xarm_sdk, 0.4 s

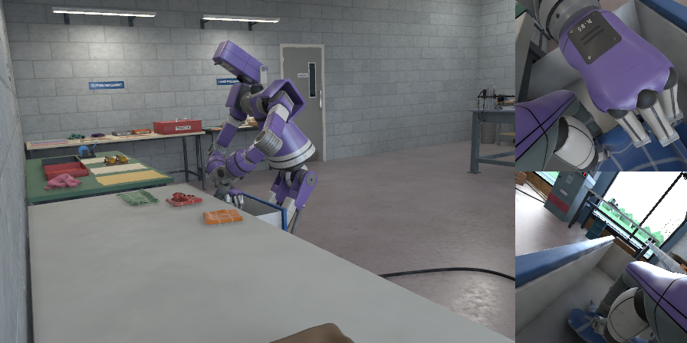R 259 85 694, -5 25 -97, -17 95 26, 1, tips 15 43 122, 16 59 125, 4 58 125, -12 54 122. L 342 100 695, -4 26 -97, -17 95 26, 1, tips 15 -44 123, 17 -61 125, 3 -58 124, -13 -53 121. Base. Camera 1135 1906 1257, -47 -86 -18, -87 48 -5
right.set_servo_cartesian([259.0, 84.9, 694.4, 165.0, -0.1, -170.0])
right.set_gripper_position(6)
right.move_thumb(15.4, 43.0, 121.8)
right.move_index(16.3, 59.2, 125.3)
right.move_middle(4.4, 58.1, 125.1)
right.move_ring(-12.4, 53.7, 122.1)
left.set_servo_cartesian([342.1, 100.1, 695.2, 165.0, 0.1, -170.1])
left.set_gripper_position(5)
left.move_thumb(15.4, -43.5, 122.6)
left.move_index(16.6, -60.5, 125.5)
left.move_middle(3.0, -57.5, 124.5)
left.move_ring(-12.7, -53.4, 121.4)
base.move(0.0, 0.0, 0.0)

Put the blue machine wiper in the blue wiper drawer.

right.set_servo_cartesian([259.0, 75.0, 689.4, 165.1, 0.1, -170.0])
right.set_gripper_position(0)
right.move_thumb(19.1, 69.6, 107.9)
right.move_index(19.6, 37.8, 116.3)
right.move_middle(4.9, 47.4, 120.0)
right.move_ring(-13.0, 53.0, 122.1)
left.set_servo_cartesian([342.4, 90.4, 690.4, 165.0, 0.1, -170.1])
left.set_gripper_position(0)
left.move_thumb(19.6, -71.7, 107.3)
left.move_index(19.4, -38.9, 116.8)
left.move_middle(4.1, -48.6, 120.1)
left.move_ring(-12.7, -54.0, 121.2)
base.move(-0.1, 0.0, 0.0)
